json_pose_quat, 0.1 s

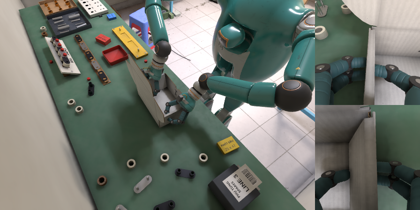R 543 -116 10, 38 0 -93, -6 -100 -3, 36, tips 0 -35 131, 12 18 131, -12 17 131. L 571 99 35, 79 -3 -61, -5 -100 -3, 4, tips 0 14 129, 12 -7 131, -12 -7 131. Base. Camera 842 424 751, -32 -48 -82, -83 56 -1
{"right": {"position": [0.543, -0.116, 0.010], "rotation": [0.007, -0.981, 0.032, -0.192], "gripper": 0.036, "thumb": [0.000, -0.035, 0.131], "index": [0.012, 0.018, 0.131], "middle": [-0.012, 0.017, 0.131]}, "left": {"position": [0.571, 0.099, 0.035], "rotation": [0.001, -0.897, 0.030, -0.440], "gripper": 0.004, "thumb": [0.000, 0.014, 0.129], "index": [0.012, -0.007, 0.131], "middle": [-0.012, -0.007, 0.131]}, "base": [0.000, 0.000, 0.000]}

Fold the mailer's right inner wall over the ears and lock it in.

{"right": {"position": [0.543, -0.117, 0.010], "rotation": [0.034, -0.980, 0.029, -0.193], "gripper": 0.020, "thumb": [0.000, -0.021, 0.126], "index": [0.012, 0.011, 0.127], "middle": [-0.012, 0.011, 0.127]}, "left": {"position": [0.571, 0.100, 0.029], "rotation": [0.004, -0.892, 0.030, -0.452], "gripper": 0.000, "thumb": [0.000, 0.003, 0.122], "index": [0.012, 0.004, 0.125], "middle": [-0.012, 0.003, 0.125]}}
